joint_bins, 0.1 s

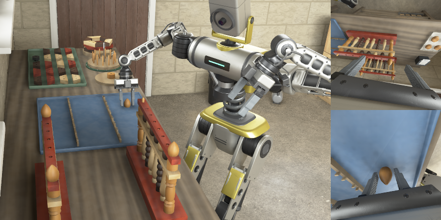R joints 93 137 -124 99 106 -63 -106, 79 -527 23, 18 32 -93, -87 50 0, 44. L joints -16 100 52 122 117 -81 4, 367 274 395, 41 -34 -85, 64 77 0, 110. Torso joints 395. Base. Camera 1392 913 918, -67 -61 -43, -69 72 6

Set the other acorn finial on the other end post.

128 128 128 128 128 128 128 103 128 128 128 128 128 128 128 255 128 128 128 128
